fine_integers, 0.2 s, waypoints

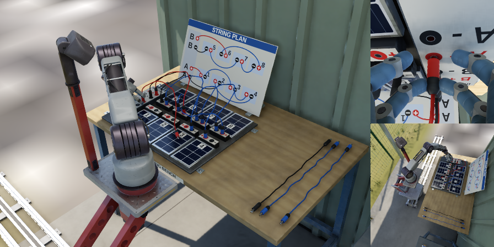R 710 591 77, 59 -7 -81, 7 100 -3, 43, tips 18 -29 147, 18 30 147, -18 14 145, -18 -13 144. Camera -415 -1007 1267, 55 60 -58, 71 -70 -6
71034,59109,7707,814,25114,-653,4333,1842,-2930,14676,1842,3003,14687,-1842,1446,14462,-1842,-1334,14437

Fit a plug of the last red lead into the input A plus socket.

71094,59035,7283,814,25146,-667,4306,1842,-2918,14674,1842,2992,14661,-1842,-415,13625,-1842,513,13593
